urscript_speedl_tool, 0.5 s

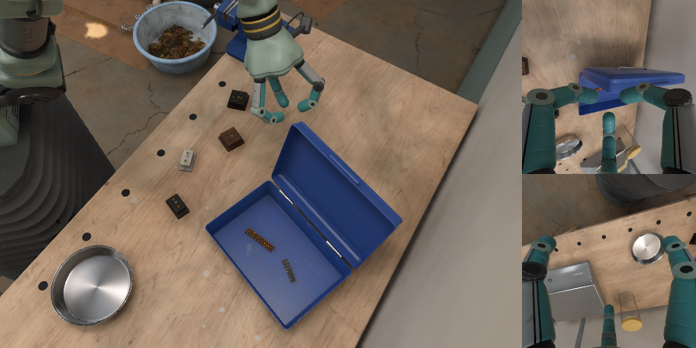R -493 496 111, 0 100 0, 98 0 20, 142, tips 0 -82 147, 71 41 147, -71 41 147. L 55 588 417, 30 88 -36, 93 -36 -11, 32, tips 0 24 132, 20 -12 133, -21 -12 132. Camera 824, 1 89 45, 100 -1 0

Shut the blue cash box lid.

speedl(in_tool([-0.001, -0.002, 0.000, 0.00, 0.00, 0.00]), a=5) # right
rq_move(0) # right
set_thumb([0.000, 0.000, 0.000]) # right
set_index([0.000, 0.000, 0.000]) # right
set_middle([0.000, 0.000, 0.000]) # right
speedl(in_tool([0.016, 0.011, -0.002, -0.01, -0.01, 0.04]), a=5) # left
rq_move(196) # left
set_thumb([0.000, 0.000, 0.000]) # left
set_index([0.000, 0.000, 0.000]) # left
set_middle([0.000, 0.000, 0.000]) # left
